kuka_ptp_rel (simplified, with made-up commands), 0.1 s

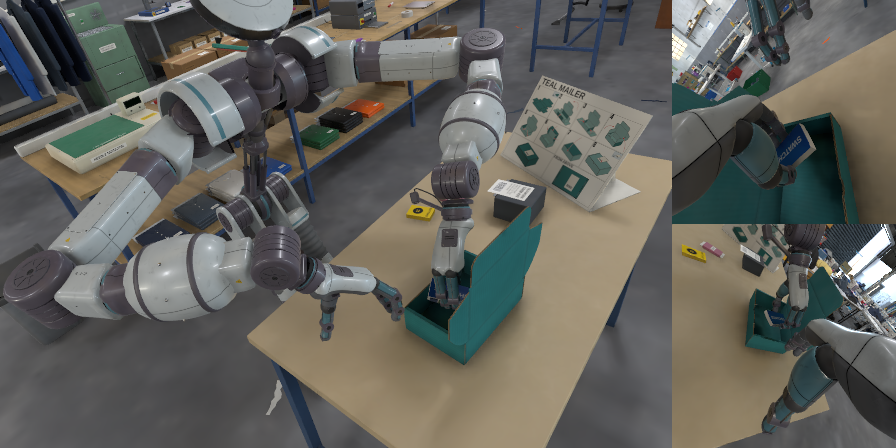R joints 73 72 -51 120 86 -58 -21, 610 -284 993, 8 -5 -100, 50 87 0, 119, tips 21 -14 152, 30 130 153, 6 130 155. L joints 113 34 -106 107 68 -39 13, 686 -53 919, 13 6 -99, -38 92 0, 48, tips 20 -22 153, 29 -93 155, 6 -88 154. Torso joints 475. Base. Camera 1049 -662 1673, -61 52 -60, 73 67 -17

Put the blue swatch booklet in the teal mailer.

R: PTP_REL {A1 -0.05, A2 0.03, A3 0.00, A4 -0.08, A5 0.10, A6 0.06, A7 -0.13}
L: PTP_REL {A1 -0.02, A2 -0.09, A3 0.01, A4 -0.08, A5 0.01, A6 -0.04, A7 0.01}
L: GRIP(32.9)
